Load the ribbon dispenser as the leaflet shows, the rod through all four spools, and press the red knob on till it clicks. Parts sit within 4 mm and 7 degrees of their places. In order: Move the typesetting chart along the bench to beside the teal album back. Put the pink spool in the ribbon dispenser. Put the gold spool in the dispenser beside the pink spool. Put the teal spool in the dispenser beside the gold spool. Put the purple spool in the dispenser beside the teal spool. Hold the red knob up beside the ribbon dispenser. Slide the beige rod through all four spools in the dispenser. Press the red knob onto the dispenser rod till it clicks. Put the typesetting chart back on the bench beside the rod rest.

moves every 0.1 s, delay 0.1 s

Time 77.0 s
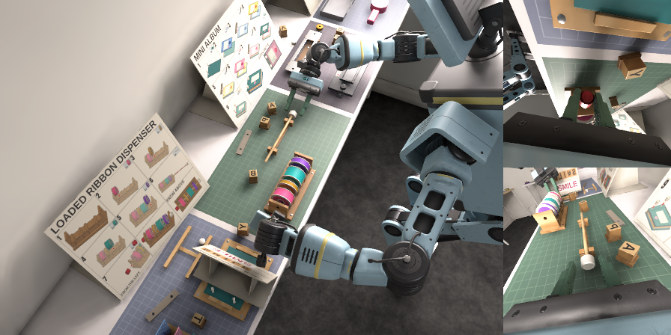C557 R535803502460547421411500545040e634776552 L514795399506580560414474544024e582738339

R499503498500500500467
hold
hold
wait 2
R503484501
R509470503
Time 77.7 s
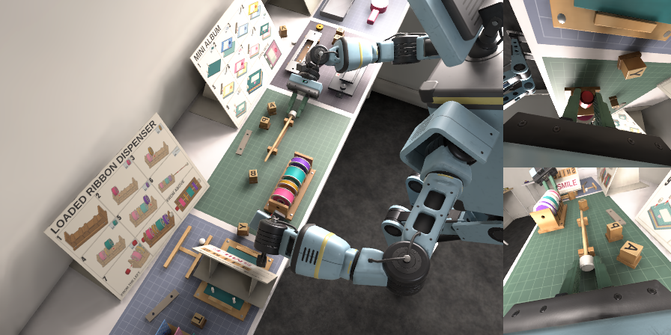C557 R534804501460547421411500545025e633776550 L514795399506580560414474544024e582738339

R521473508
R533489513500501500500
R538497515
R536498514
R522498509
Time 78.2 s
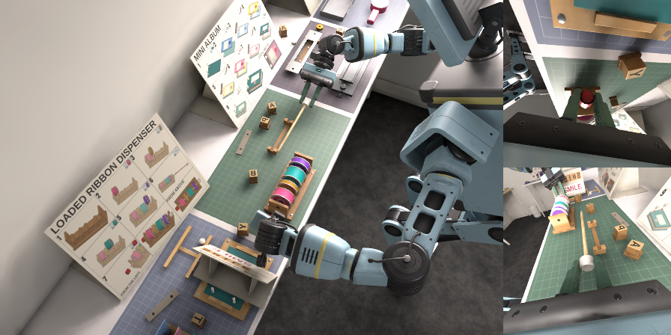C557 R547795506459548422411499546025e644779563 L514795399506580560414474544024e582738339

R508499504
hold
hold
hold
R512503493499500500500
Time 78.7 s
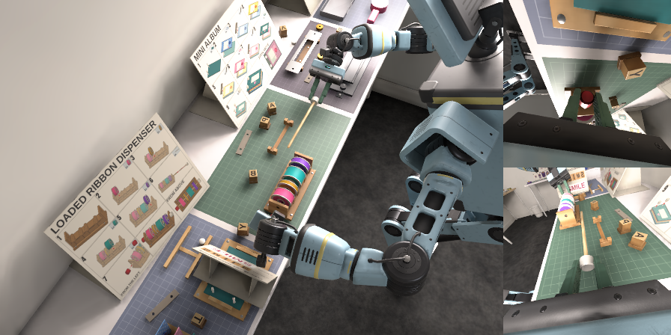C557 R553794508460547421411500545025e649780567 L514795399506580560414474544024e582738339

R524506487498500500500
R529507485498500501500
R526506487498499501500
R516505491
hold
